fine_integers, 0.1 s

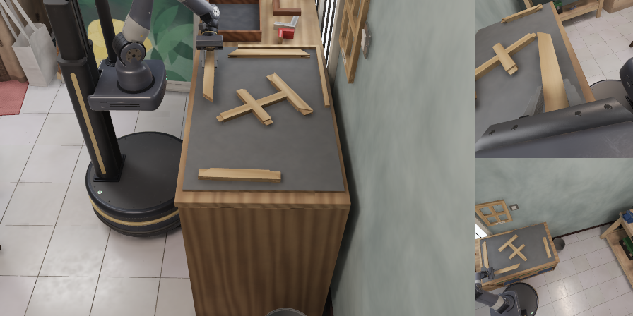R 385 -10 63, 2 -81 -59, -100 -2 0, 40. Base. Camera 550 -1663 1253, -2 69 -73, 100 2 -1
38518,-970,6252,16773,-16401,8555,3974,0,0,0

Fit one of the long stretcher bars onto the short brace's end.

39123,-1665,9013,18072,-15367,9226,2578,-10,-14,0
